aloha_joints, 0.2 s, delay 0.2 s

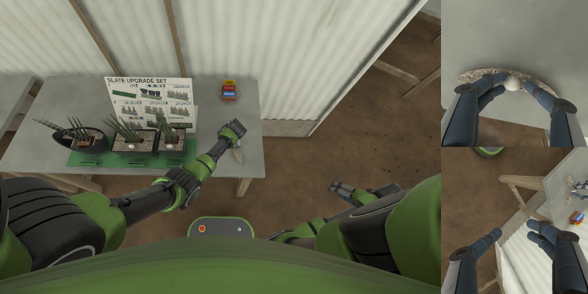R joints 65 -14 121 -3 -92 -118, 269 -469 169, 44 29 -85, 43 76 49, 41, tips 0 -30 145, 12 28 147, -12 29 147. L joints -33 22 55 -25 -48 -126, 560 -72 30, -5 -11 -99, 99 11 -6, 31, tips 0 25 145, 12 -22 146, -12 -23 146. Torso joints 758. Base. Camera 94 -1 942, 43 1 -90, 2 -100 0
[-0.579, 0.386, 0.968, -0.437, -0.835, -2.202, 0.24, 0.000, 0.025, 0.145, 0.012, -0.022, 0.146, -0.012, -0.023, 0.146, 1.140, -0.244, 2.119, -0.054, -1.603, -2.061, 0.32, 0.000, -0.030, 0.145, 0.012, 0.028, 0.147, -0.012, 0.029, 0.147, 0.758, 0.000, 0.000, 0.000]

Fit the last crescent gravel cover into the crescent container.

[-0.579, 0.387, 0.962, -0.432, -0.836, -2.204, 0.17, 0.000, 0.019, 0.145, 0.012, -0.022, 0.147, -0.012, -0.017, 0.146, 1.140, -0.244, 2.119, -0.054, -1.604, -2.061, 0.33, 0.000, -0.030, 0.145, 0.012, 0.028, 0.147, -0.012, 0.029, 0.147, 0.758, 0.000, 0.000, 0.000]
